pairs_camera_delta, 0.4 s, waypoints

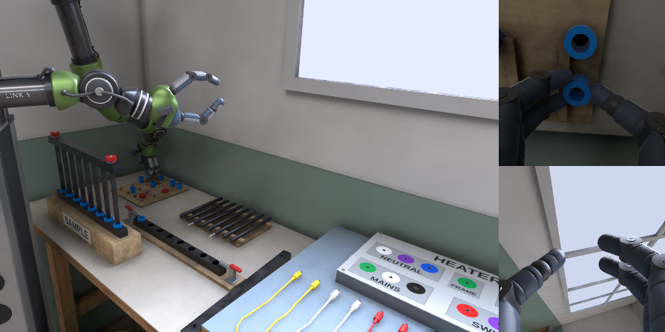R -77 -163 796, 92 -32 24, -21 -89 -41, 30, tips 0 -24 146, 12 23 147, -12 23 147. L -444 34 1594, -3 94 34, -76 -25 61, 14, tips 0 14 143, 12 -16 146, -12 -17 146. Base. Camera 619, 3 -94 -34

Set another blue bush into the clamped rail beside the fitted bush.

R: position x=+0 y=+0 z=+0 thumb thumb_x=+0 thumb_y=+0 thumb_z=+0 index index_x=+0 index_y=+0 index_z=+0 middle middle_x=+0 middle_y=+0 middle_z=+0 | L: position x=+47 y=-32 z=-38 rotation rx=+0.2 ry=-2.4 rz=-7.8 grip=-14 thumb thumb_x=+0 thumb_y=-19 thumb_z=-9 index index_x=+0 index_y=+18 index_z=-7 middle middle_x=+0 middle_y=+20 middle_z=-8
